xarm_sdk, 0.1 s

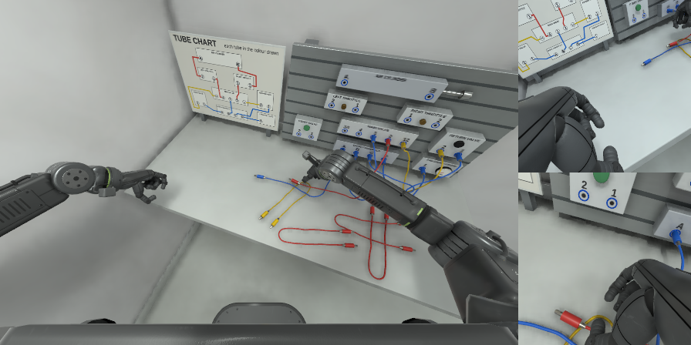R 557 -168 47, 6 45 -89, 83 -52 -21, 14, tips 14 21 91, 14 57 92, 5 37 63, -9 34 56, -18 34 49. L 436 291 121, -15 -34 -93, -92 40 0, 14, tips 14 -21 90, 14 -59 91, 5 -37 62, -8 -34 56, -18 -33 51. Base. Head 0 52. Camera 129 1 613, 62 0 -78, 0 -100 0
right.set_servo_cartesian([556.9, -168.0, 47.4, -167.0, -23.7, 52.6])
right.set_gripper_position(147)
right.move_thumb(14.3, 20.6, 90.7)
right.move_index(14.1, 57.5, 91.7)
right.move_middle(4.9, 36.6, 62.6)
right.move_ring(-8.6, 33.8, 55.5)
right.move_little(-18.1, 33.5, 49.2)
left.set_servo_cartesian([436.2, 290.8, 121.0, 179.9, -22.0, -113.7])
left.set_gripper_position(151)
left.move_thumb(13.8, -20.8, 90.2)
left.move_index(14.2, -58.7, 91.2)
left.move_middle(5.4, -36.7, 62.2)
left.move_ring(-8.3, -33.8, 55.6)
left.move_little(-18.1, -32.9, 50.7)
base.move(0.0, 0.0, 0.0)
head.move(-0.1, 51.6)

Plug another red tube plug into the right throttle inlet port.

right.set_servo_cartesian([560.7, -145.6, 22.8, -166.5, -23.3, 51.5])
right.set_gripper_position(106)
right.move_thumb(14.3, 23.6, 89.6)
right.move_index(15.1, 53.5, 90.7)
right.move_middle(4.9, 36.6, 59.6)
right.move_ring(-8.6, 33.8, 53.5)
right.move_little(-18.1, 33.5, 48.2)
left.set_servo_cartesian([435.9, 290.8, 121.2, 179.9, -22.0, -113.7])
left.set_gripper_position(152)
left.move_thumb(13.8, -20.7, 90.1)
left.move_middle(5.4, -36.6, 61.9)
left.move_ring(-8.3, -33.7, 55.7)
left.move_little(-17.9, -32.9, 50.5)
base.move(0.2, -0.1, 0.0)
head.move(-0.1, 51.4)
